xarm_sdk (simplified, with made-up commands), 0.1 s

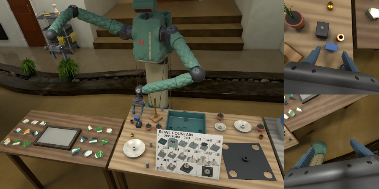R 700 -578 542, 0 0 -100, 0 -100 0, 110. L 701 95 71, 50 -2 -86, -3 -100 0, 67. Base. Camera 1815 702 1263, -71 -34 -62, -37 92 -9
right.set_servo_cartesian([700.1, -577.6, 541.9, -179.9, 0.1, 0.0])
right.set_gripper_position(850)
left.set_servo_cartesian([700.8, 95.0, 71.2, 179.9, -30.2, -1.9])
left.set_gripper_position(516)
base.move(0.0, 0.0, 0.0)

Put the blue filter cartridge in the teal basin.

right.set_servo_cartesian([700.2, -577.7, 541.8, -180.0, 0.0, 0.0])
left.set_servo_cartesian([702.9, 94.5, 66.8, 179.9, -30.2, -1.9])
